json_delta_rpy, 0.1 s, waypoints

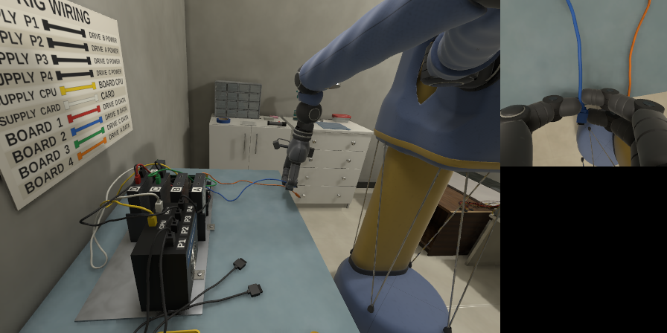R 109 -695 858, -1 -10 -100, -98 20 -1, 1, tips 0 -14 158, 15 5 158, -15 14 161. Base. Camera 787 -901 1231, -91 9 -41, 7 100 7

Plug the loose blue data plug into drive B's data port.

{"arm": {"position": {"x": 3.8, "y": -19.1, "z": 42.7}, "rotation": {"roll": -2.0, "pitch": 0.3, "yaw": 8.5}, "grip": 0.00, "thumb": {"thumb_x": 0.0, "thumb_y": 8.3, "thumb_z": -4.3}, "index": {"index_x": 0.0, "index_y": -3.0, "index_z": -1.7}, "middle": {"middle_x": 0.0, "middle_y": -9.2, "middle_z": -4.7}}, "base": {"forward": 0.0, "left": 0.1, "turn_left": 0.0}}
